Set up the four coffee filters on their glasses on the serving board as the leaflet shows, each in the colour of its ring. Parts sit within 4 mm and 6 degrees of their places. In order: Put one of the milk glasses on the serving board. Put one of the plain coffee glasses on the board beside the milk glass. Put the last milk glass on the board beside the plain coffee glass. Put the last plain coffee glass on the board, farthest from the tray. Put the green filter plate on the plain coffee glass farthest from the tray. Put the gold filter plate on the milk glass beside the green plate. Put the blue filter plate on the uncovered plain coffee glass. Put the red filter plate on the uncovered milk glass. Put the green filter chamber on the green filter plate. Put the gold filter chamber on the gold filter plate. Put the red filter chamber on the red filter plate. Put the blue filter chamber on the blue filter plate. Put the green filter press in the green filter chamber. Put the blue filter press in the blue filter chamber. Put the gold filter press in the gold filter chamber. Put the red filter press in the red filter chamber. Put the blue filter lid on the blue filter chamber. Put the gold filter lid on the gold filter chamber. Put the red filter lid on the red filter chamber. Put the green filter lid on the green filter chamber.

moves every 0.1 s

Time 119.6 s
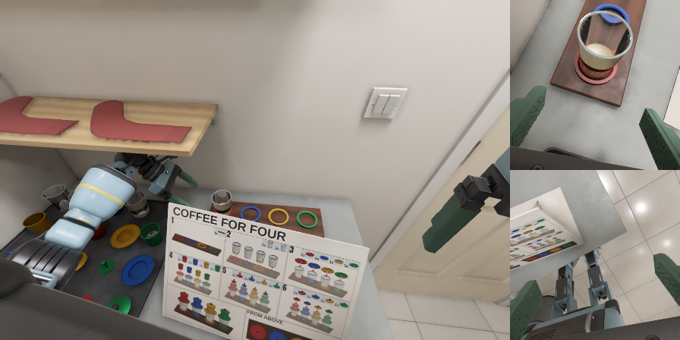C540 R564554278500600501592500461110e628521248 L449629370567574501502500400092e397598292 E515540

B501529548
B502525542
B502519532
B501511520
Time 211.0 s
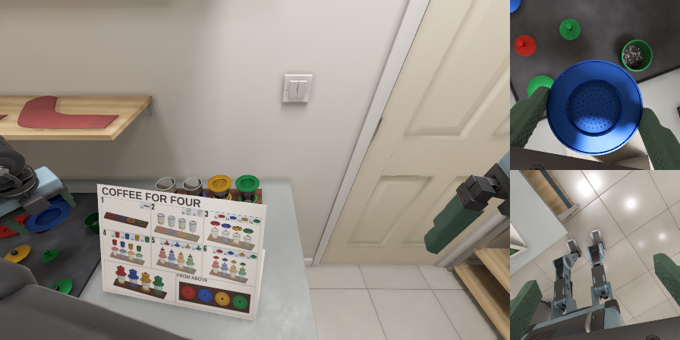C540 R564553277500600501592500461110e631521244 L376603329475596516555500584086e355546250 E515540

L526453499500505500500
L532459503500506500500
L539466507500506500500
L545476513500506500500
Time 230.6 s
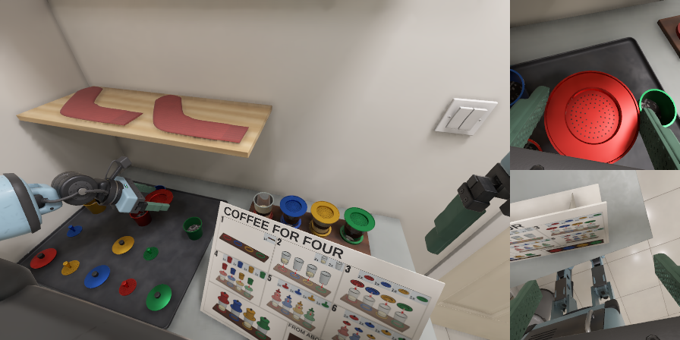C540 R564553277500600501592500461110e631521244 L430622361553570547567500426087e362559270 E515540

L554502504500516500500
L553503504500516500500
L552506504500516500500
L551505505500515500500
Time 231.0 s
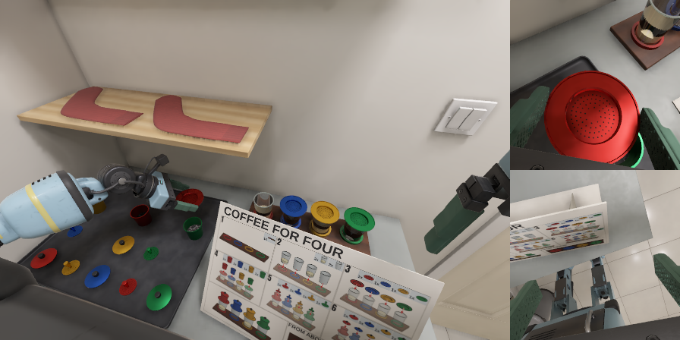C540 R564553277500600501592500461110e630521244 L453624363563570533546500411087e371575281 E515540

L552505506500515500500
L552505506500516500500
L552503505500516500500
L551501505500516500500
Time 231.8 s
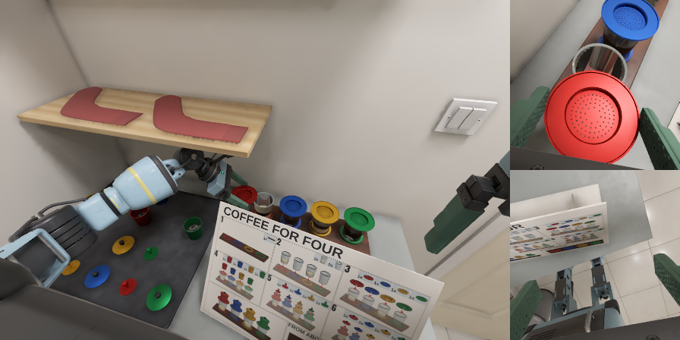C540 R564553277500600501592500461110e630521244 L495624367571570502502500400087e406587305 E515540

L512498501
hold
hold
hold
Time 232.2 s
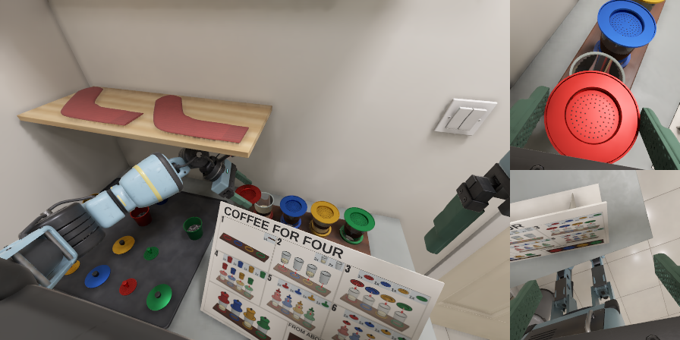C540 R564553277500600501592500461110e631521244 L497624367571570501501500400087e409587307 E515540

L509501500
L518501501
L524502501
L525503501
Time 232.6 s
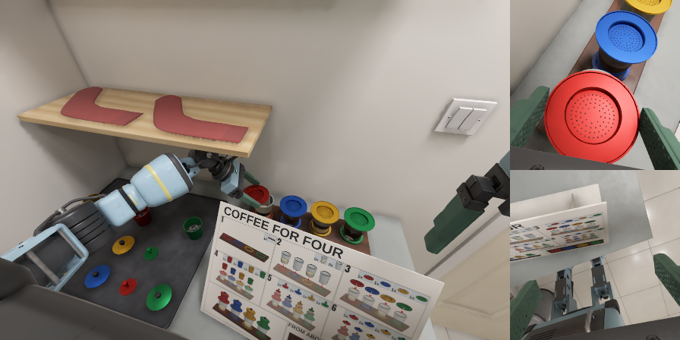C540 R564553277500600501592500461110e630521244 L505625367571570500501500400087e414587308 E515540

L520505500
L513506500
L506507500
L502508500
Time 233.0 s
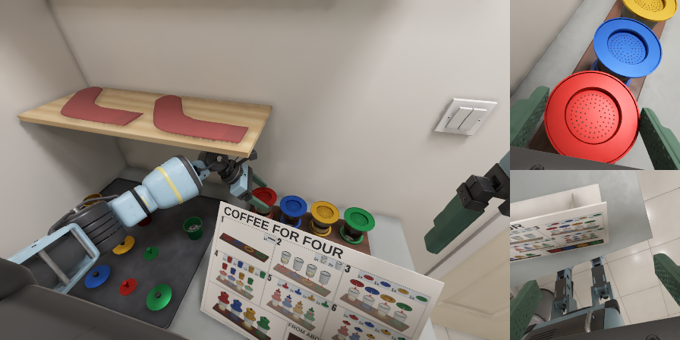C540 R564553277500600501592500461110e630521244 L510628367571570501501500400087e419589309 E515540

L500509500
L500508500
hold
L500501500
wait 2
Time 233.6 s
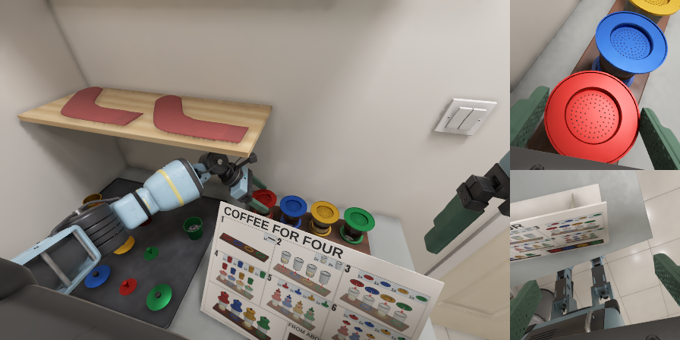C540 R564553277500600501592500461110e630521244 L510630368571570501501500400087e420590309 E515540

L500501499500500500512
hold
hold
L500499501
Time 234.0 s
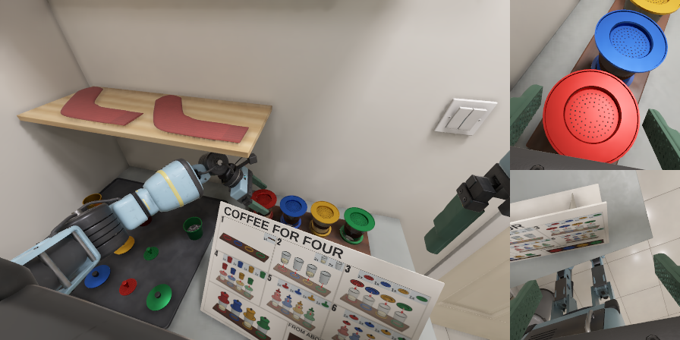C540 R564553277500600501592500461110e630521244 L510630367571570501501500400099e420590308 E515540

hold
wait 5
L501500500
hold
hold
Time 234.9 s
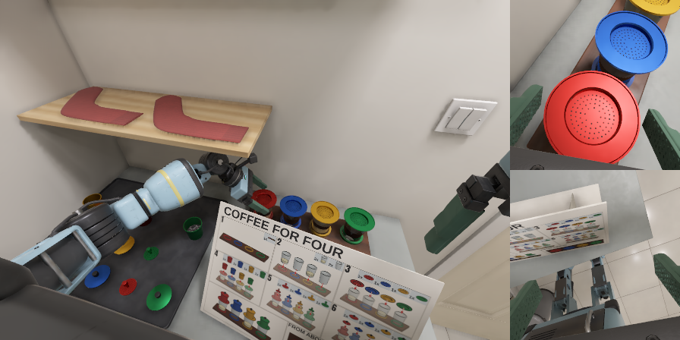C540 R564553277500600501592500461110e630521244 L510630367571570501501500400099e420590309 E515540

hold
L499492499
L496485499499499500484
L483486497500495500500
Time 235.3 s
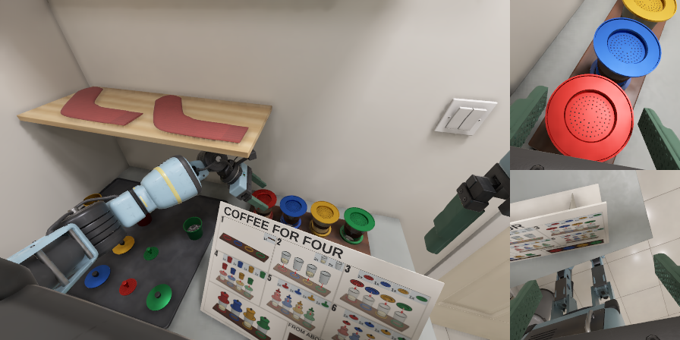C540 R564553277500600501592500461110e630521244 L509626367571570502502500400083e419589309 E515540

L468493494500492500500
L457499491500490501500
L452503489500489502500
L450508486499489502500
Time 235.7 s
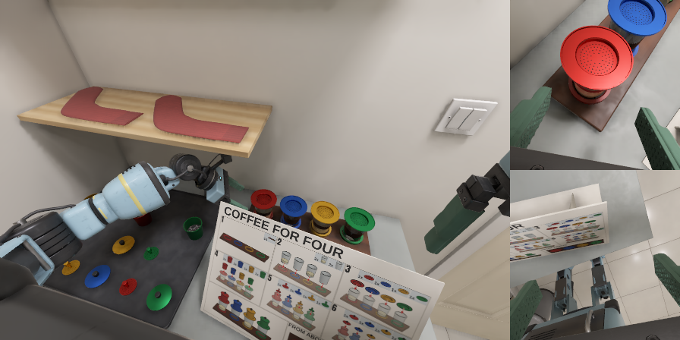C540 R564553277500600501592500461110e631521244 L492626363569571512516500401083e400588301 E515540

L451510485499488503500
L453511485499488504500
L456511485499488503500
L466509488499490502500
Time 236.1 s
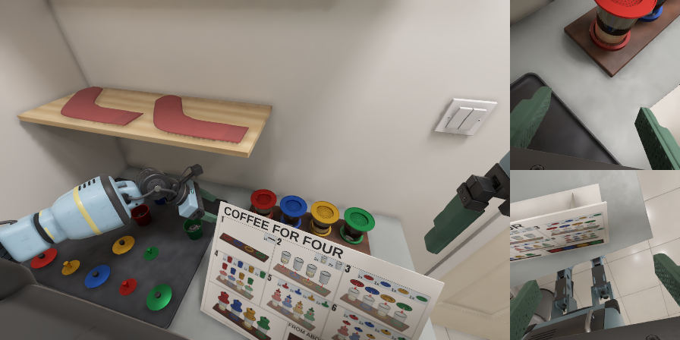C540 R564553277500600501592500461110e631521244 L469631356562575524536500407083e382583289 E515540

L477506492500493501500
L488503496500496500500
hold
hold
hold
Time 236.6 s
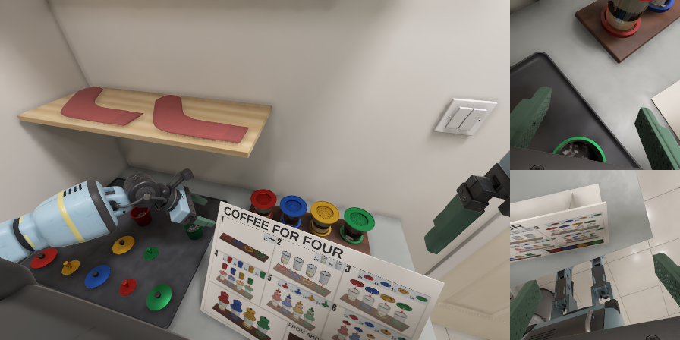C540 R564553277500600501592500461110e631521244 L465632354560575527541500409083e377581285 E515540

Le499494503
Le498487506
Le497484507
Le497485506
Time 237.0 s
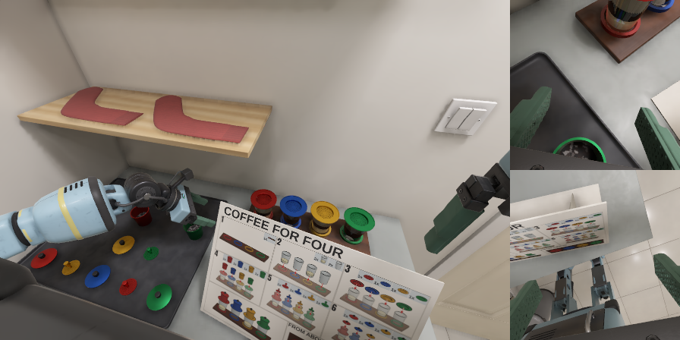C540 R564553277500600501592500461110e630521244 L465632354560575527541500409083e376576287 E515540

Le498485506
Le499485506
Le499486506
Le500487506
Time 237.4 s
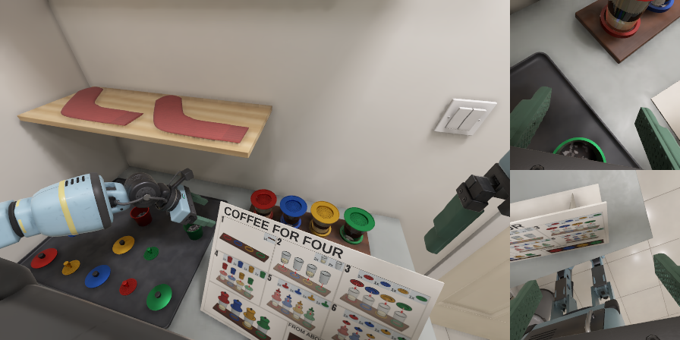C540 R564553277500600501592500461110e631521244 L465632354560575527541500409083e376570290 E515540

Le500487506
Le500486506
Le501487506
Le501487505
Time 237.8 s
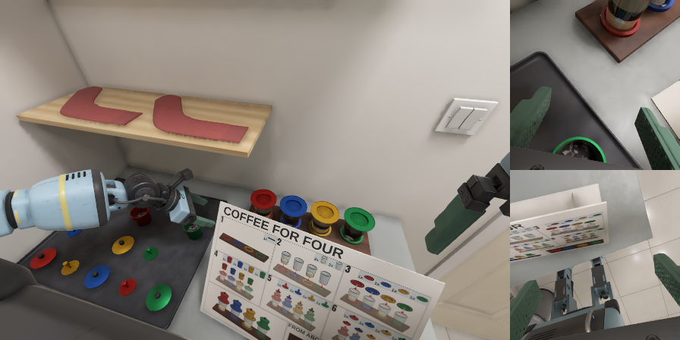C540 R564553277500600501592500461110e630521244 L465632354560575527541500409083e376564292 E515540

Le502488505
Le502488506
hold
hold
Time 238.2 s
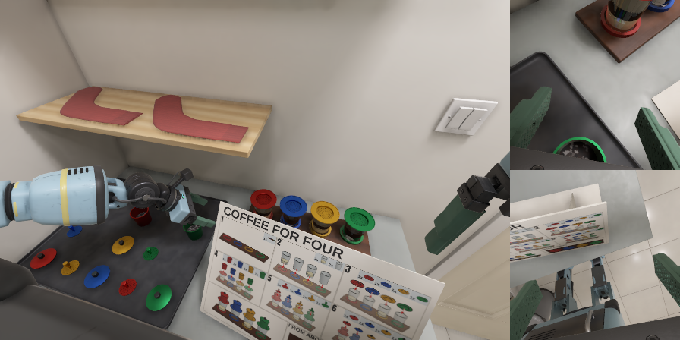C540 R564553277500600500592500461110e630521244 L465632354560575527541500409083e376559294 E515540

hold
hold
hold
L495500499500498501500
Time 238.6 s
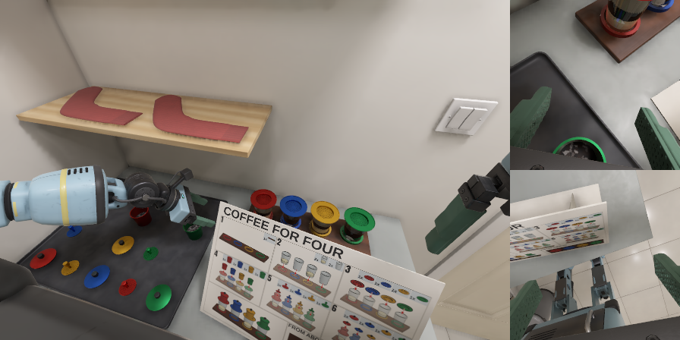C540 R564553277500600501592500461110e630521244 L464632354560575527541500409083e376559294 E515540

L488500497500497501500
L481501494500495501500
L477503493499494501500
L480503494499495501500
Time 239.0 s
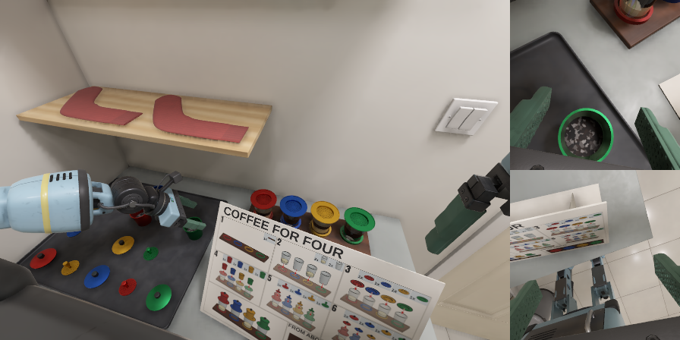C540 R564553277500600501592500461110e631521244 L456632351556577531548500412083e372558289 E515540

L486502496500496500500
L493502498500498500500
L498501499
hold
hold
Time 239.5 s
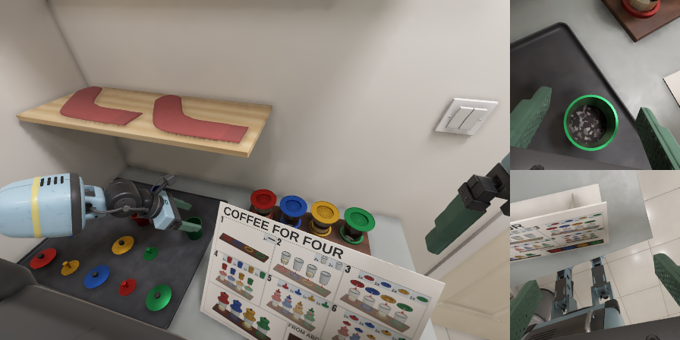C540 R564553277500600501592500461110e630521244 L453633350555577532550500414083e370557286 E515540

L500511499
L501522498
L501525498
L500520500
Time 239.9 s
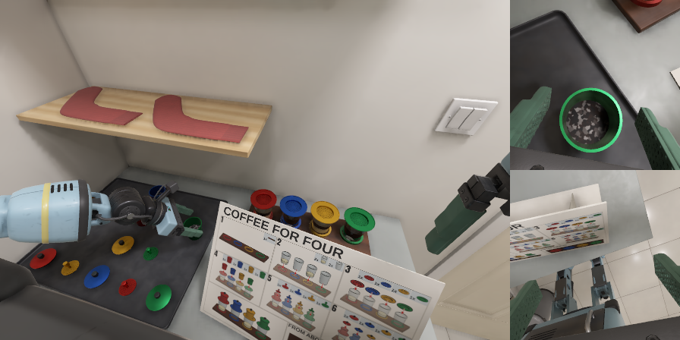C540 R564553277500600501592500461110e630521244 L454640350555577532550500414083e372560288 E515540

L499512500
hold
hold
L500500500500500500460
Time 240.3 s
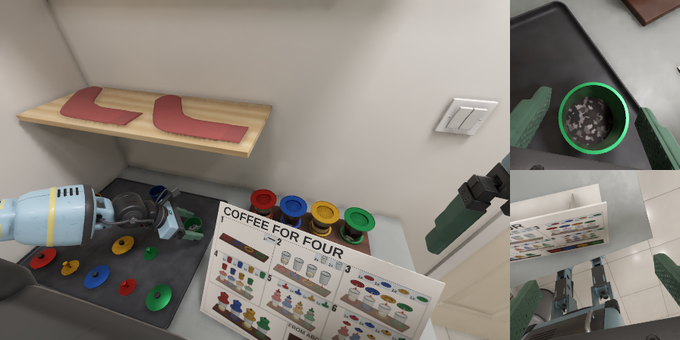C540 R564553277500600501592500461110e630521244 L454643350555577532550500414083e372561289 E515540

L500500500500500500460
L500500500500500500460
L500500500500500500460
L500500500500500500490
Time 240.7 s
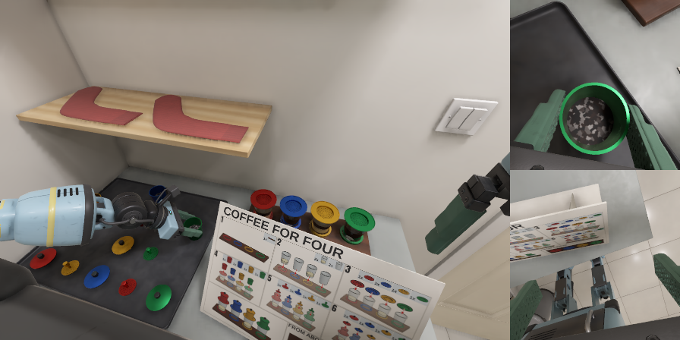C540 R564553277500600501592500461110e630521244 L454643350556577532550500414058e372562288 E515540

L500500500500500500490
L500500500500500500490
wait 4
L500491499
L501480497500501500500
L503467491500504500500
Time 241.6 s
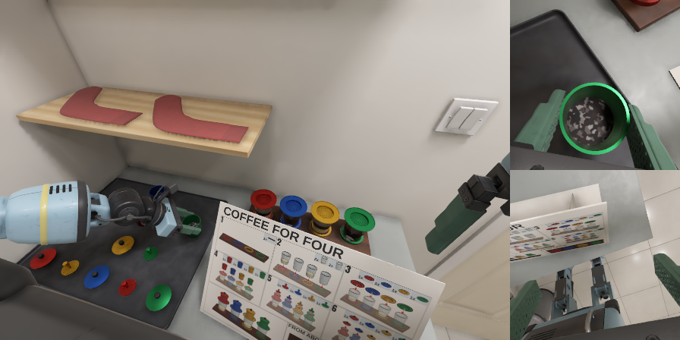C540 R564553277500600501592500461110e630521244 L454637349556577532549500413058e371560287 E515540

L504459483500507500500e489482488
L505455477500508500500
L508454474499508500500
L509454474499507500500
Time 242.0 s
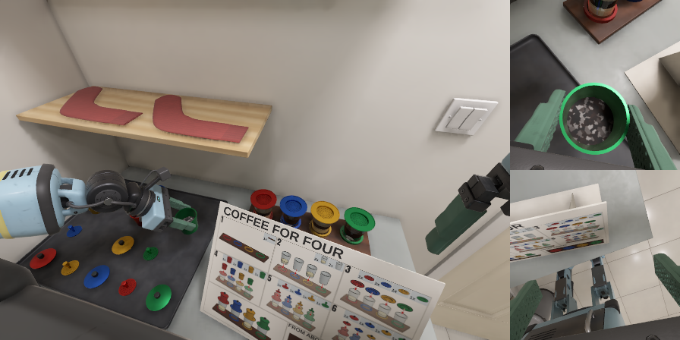C540 R564553277500600501592500461110e630521244 L456620340559577526540500408058e366553280 E515540

L510453476500506500500
L511452480500505500500
L513451484499505499500
L516451487499504499500
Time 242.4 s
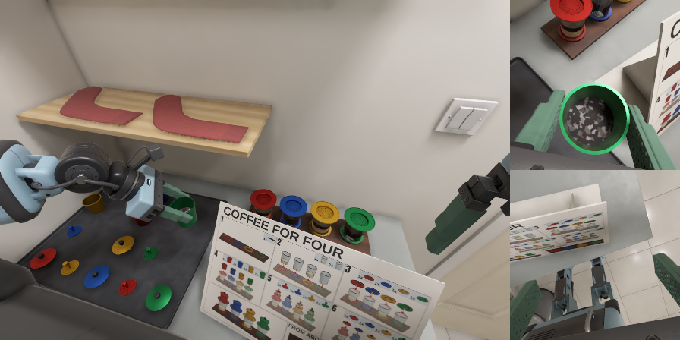C540 R564553277500600501592500461110e630521244 L461596330561577520532500405058e363549276 E515540

L518451490500503500500
L522452492500503500500e510488517
L527455493500503500500e514486523
L534461492e519485529
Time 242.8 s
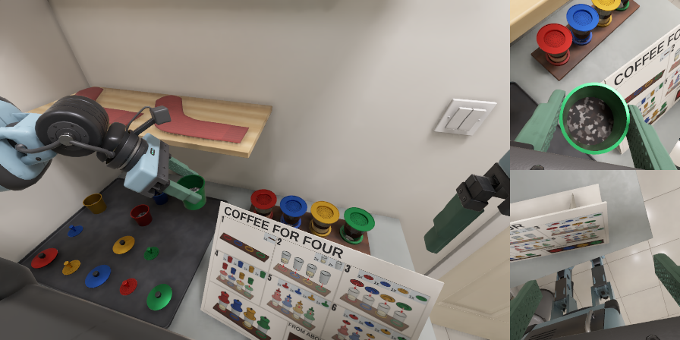C540 R564553277500600501592500461110e631521244 L472576327561577518528500404058e367544284 E515540

L540469489
L545475488500501499500
L548482488
L551490489
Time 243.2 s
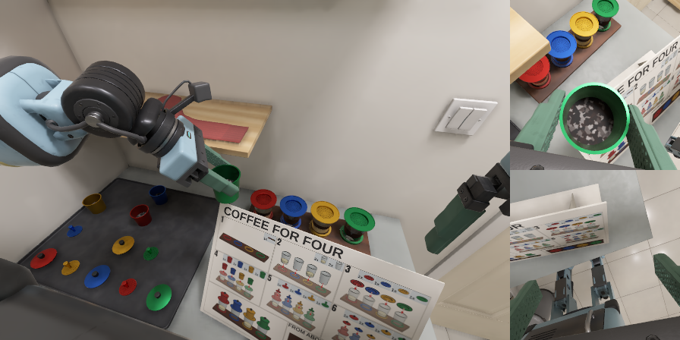C540 R564553277500600501592500461110e630521244 L492566322562577517527500404058e381538299 E515540

L552495492500498500500
L552500498500496500500e549487531
L552504503500495499500e550489526
L551508507501494499500e552494523
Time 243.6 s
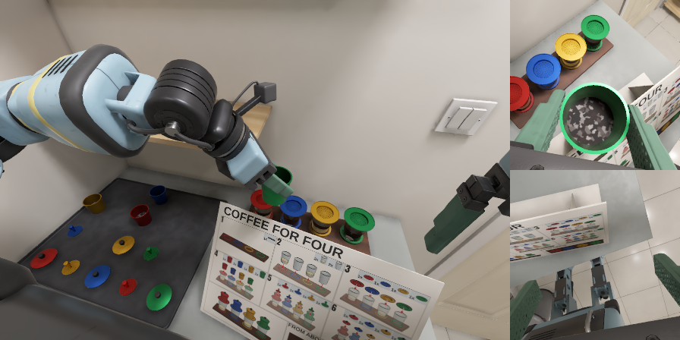C540 R564553277500600501592500461110e630521244 L516567321560577521533500406058e403533314 E515540

L550512510501493500500e552499520
L549516511500492500500e554500515
L547518512500490499500
L546522512501490499500
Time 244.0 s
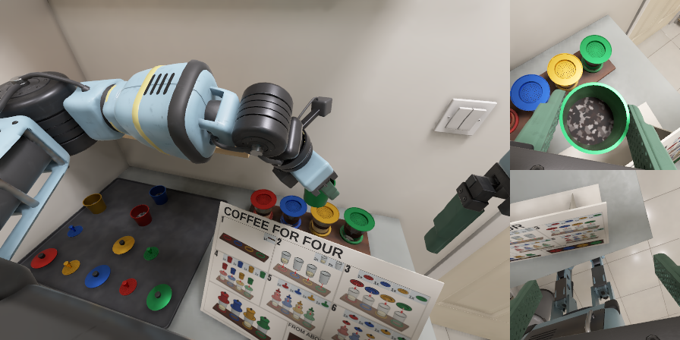C540 R564553277500600501592500461110e630521244 L537574326557577528545500411058e426533321 E515540

L545526512501490500500
L543527513500489500500
L541529514500489499500
L538533514501490500500
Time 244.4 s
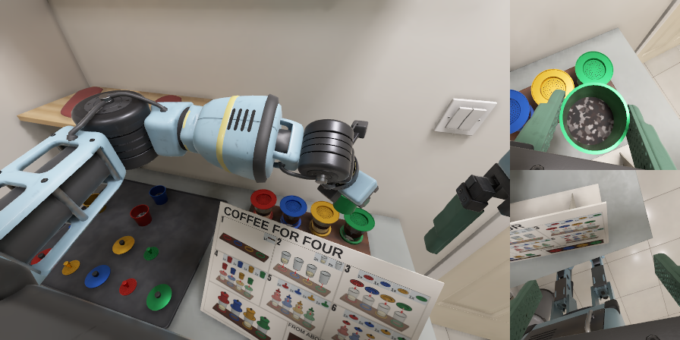C540 R564553277500600501592500461110e630521244 L557586331552577537558500419058e449539322 E515540

L535536515501490500500e543518493
L532538516500491500500
L529541517500492500500
L525542519501493500500
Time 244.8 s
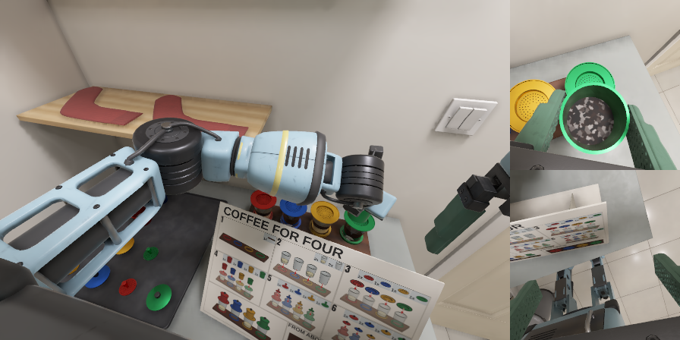C540 R564553277500600501592500461110e630521244 L571603337546577543568500427058e467548318 E515540

L521541519501495500500
L514533517500497499500
L508523513
L502513508
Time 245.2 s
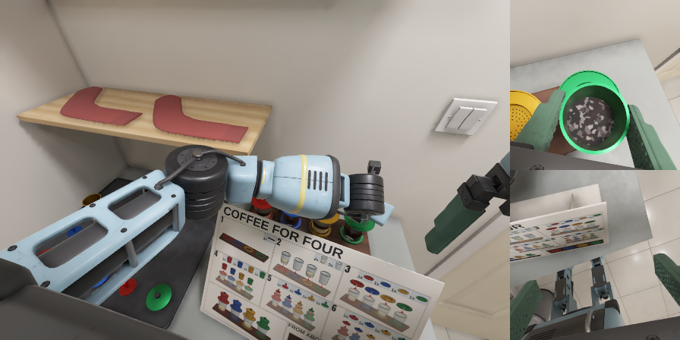C540 R564553277500600501592500461110e630521244 L577615343545577545571500430058e476558313 E515540

hold
hold
hold
hold
hold
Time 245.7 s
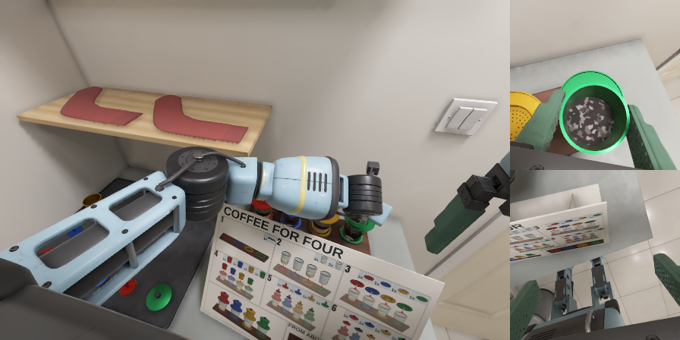C540 R564553277500600501592500461110e630521244 L577616344545577546571500430058e476558313 E515540

L506501506
L511502511
L512505510
L509507508
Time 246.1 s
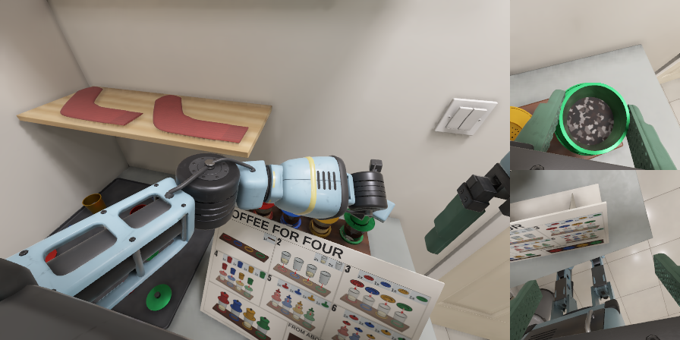C540 R564553277500600501592500461110e630521244 L581617347545577545571500430058e481560310 E515540

L504508504
L501508502
L500508500
L500507500
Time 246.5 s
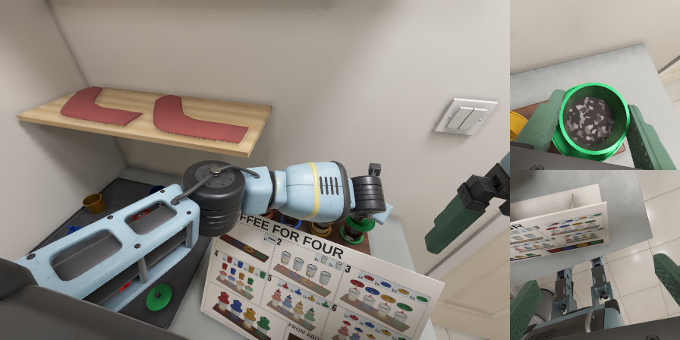C540 R564553277500600501592500461110e631521244 L582621349545577546571500430058e483562308 E515540

L500505500
hold
hold
L500501500
L500501500500500501515
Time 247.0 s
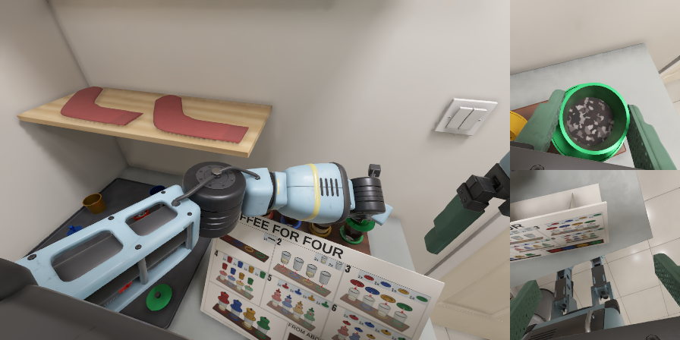C540 R564553277500600501592500461110e631521244 L582621349545576546571500430058e483562308 E515540

hold
hold
hold
hold
hold
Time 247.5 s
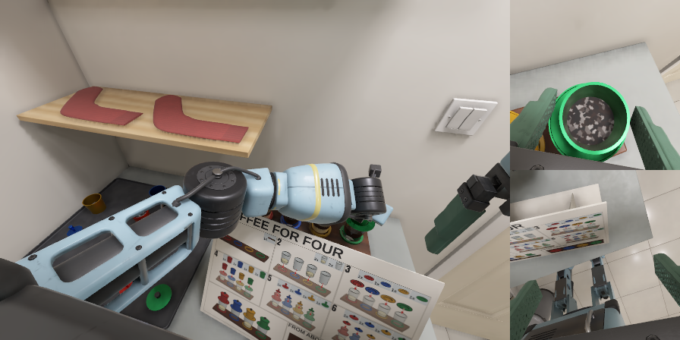C540 R564553277500600501592500461110e630521244 L582622349545577546571501430073e484562308 E515540

L500491500
L499481500499500500500
L495469499499498500500
L490462496499495501510e490474510
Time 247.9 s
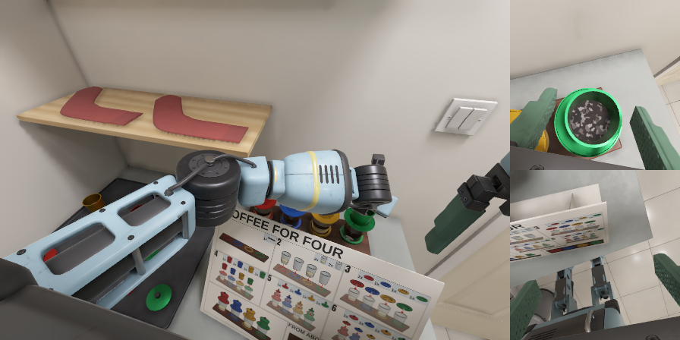C540 R564553277500600501592500461110e630521244 L581612348544577546573500431073e482558310 E515540

L478460491498494502500e481470514
L466465487497493503500
L458471485496494503500
L454478483495495503500
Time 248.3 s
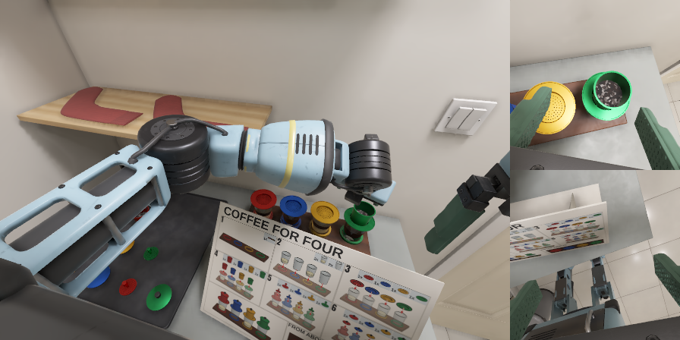C540 R564553277500600501592500461110e631521244 L565597342536581546579500438083e470546317 E515540

L452481483495494503500
L452484482496495504500
L451486482496495503500
L450487483496495503500e461486506
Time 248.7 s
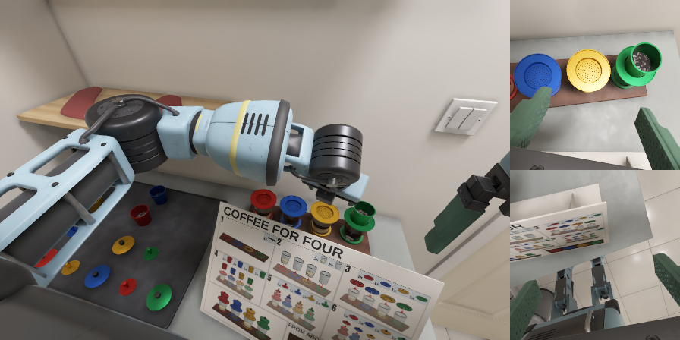C540 R564553277500600501592500461110e630521244 L544590335530585544583500445083e453540321 E515540

L450487485497496502500e460486503
L449488486497496502500e458489501
L448490488497496502500e457491499
L448492490497496502500
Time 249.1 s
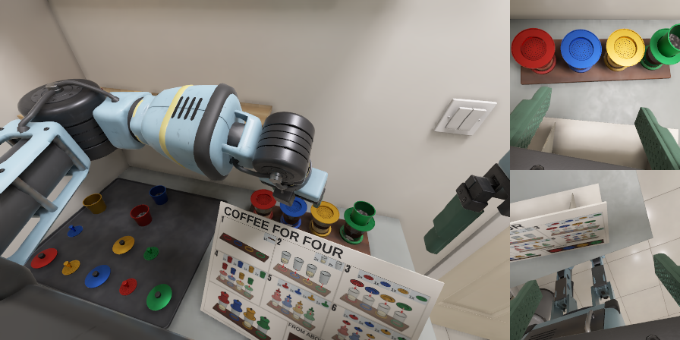C540 R564553277500600501592500461110e631521244 L524585330525587543586500449083e434535322 E515540

L448491495498497502500
L446492500498497502500
L446495506498497501500
L447497510498498501500e447501482
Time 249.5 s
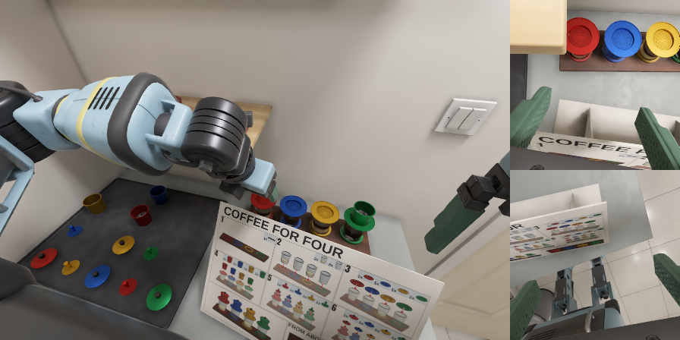C540 R564553277500600501592500461110e631521244 L501581329522588542588500453083e412535318 E515540

L448498512498498501500e448502478
L449499514499498501500e451505475
L448502515499497501500e453508472
L448504515499497501500e455508469
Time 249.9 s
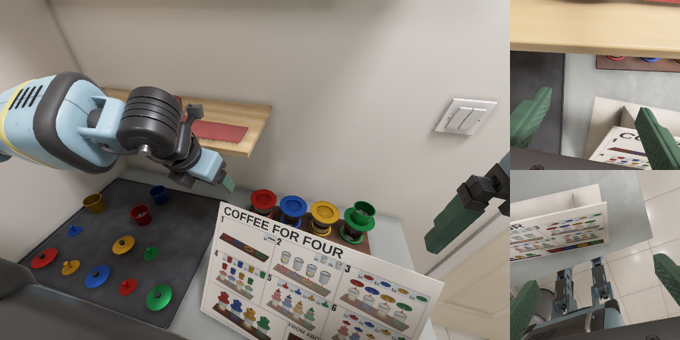C540 R564553277500600501592500461110e631521244 L475581336520589541590500457083e389537306 E515540

L449504514500497500500
L449505514502496499500
L449508514503496499500
L449509513503496499500
